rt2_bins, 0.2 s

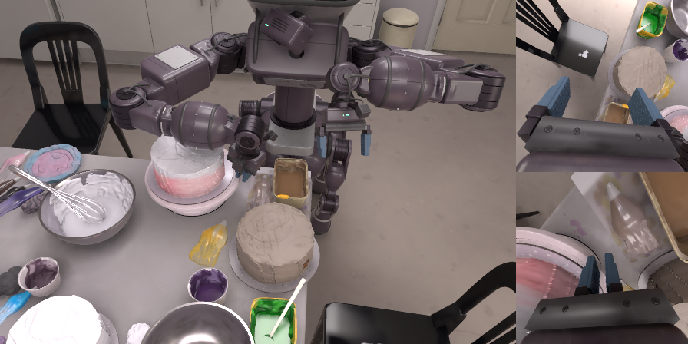R 630 -118 85, -11 -13 -99, 44 88 -16, 13. L 715 140 275, 59 11 -80, 19 -98 0, 94. Camera 1525 28 976, -71 -8 -70, -12 99 0

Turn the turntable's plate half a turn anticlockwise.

0 112 126 128 127 128 152 220 130 128 127 128 128 128 0
